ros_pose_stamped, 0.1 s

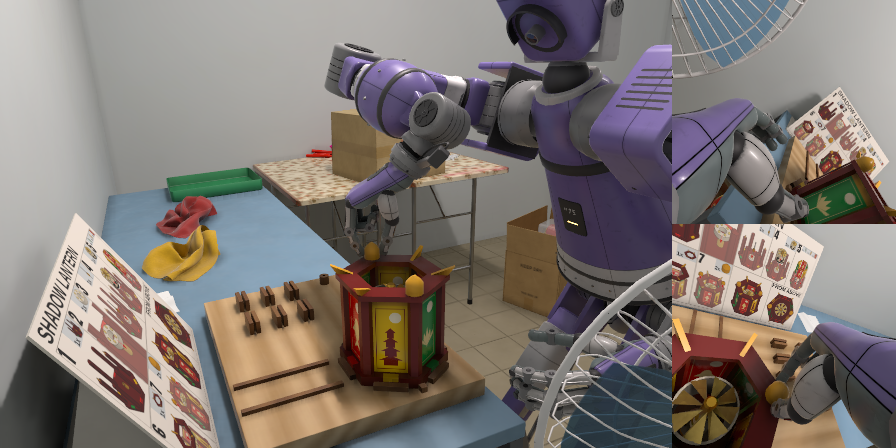R 442 -22 194, 0 0 -100, 85 -53 0, 9, tips 12 29 125, 19 63 125, 7 45 70, -10 42 61. L 340 229 113, 56 -82 -7, -81 -57 11, 70, tips 15 -4 124, 21 -89 126, 4 -89 125, -12 -90 122. Base. Camera 751 644 486, -33 -89 -32, -93 37 -5
right_pose: {position: {x: 0.4420, y: -0.0222, z: 0.1938}, orientation: {x: 0.873, y: 0.487, z: 0.001, w: 0.002}}
right_gripper: {position: 0.0094}
right_thumb: {thumb_x: 0.0116, thumb_y: 0.0292, thumb_z: 0.1250}
right_index: {index_x: 0.0188, index_y: 0.0627, index_z: 0.1253}
right_middle: {middle_x: 0.0067, middle_y: 0.0446, middle_z: 0.0698}
right_ring: {ring_x: -0.0101, ring_y: 0.0424, ring_z: 0.0615}
left_pose: {position: {x: 0.3401, y: 0.2293, z: 0.1133}, orientation: {x: 0.666, y: -0.305, z: 0.584, w: 0.349}}
left_gripper: {position: 0.0698}
left_thumb: {thumb_x: 0.0149, thumb_y: -0.0045, thumb_z: 0.1243}
left_index: {index_x: 0.0210, index_y: -0.0894, index_z: 0.1256}
left_middle: {middle_x: 0.0041, middle_y: -0.0892, middle_z: 0.1254}
left_ring: {ring_x: -0.0124, ring_y: -0.0903, ring_z: 0.1216}
base: {forward: 0.0000, left: 0.0000, turn_left: 0.000}

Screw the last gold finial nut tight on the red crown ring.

right_pose: {position: {x: 0.4424, y: -0.0218, z: 0.1940}, orientation: {x: 0.874, y: 0.487, z: 0.001, w: 0.002}}
right_gripper: {position: 0.0000}
right_thumb: {thumb_x: 0.0196, thumb_y: 0.0402, thumb_z: 0.1220}
right_index: {index_x: 0.0168, index_y: 0.0532, index_z: 0.1224}
right_middle: {middle_x: 0.0067, middle_y: 0.0446, middle_z: 0.0690}
right_ring: {ring_x: -0.0101, ring_y: 0.0424, ring_z: 0.0616}
left_pose: {position: {x: 0.3402, y: 0.2294, z: 0.1132}, orientation: {x: 0.666, y: -0.305, z: 0.584, w: 0.349}}
left_gripper: {position: 0.0697}
left_thumb: {thumb_x: 0.0152, thumb_y: -0.0047, thumb_z: 0.1239}
left_index: {index_x: 0.0210, index_y: -0.0888, index_z: 0.1256}
left_middle: {middle_x: 0.0041, middle_y: -0.0892, middle_z: 0.1252}
left_ring: {ring_x: -0.0125, ring_y: -0.0902, ring_z: 0.1216}
base: {forward: 0.0001, left: 0.0000, turn_left: 0.000}
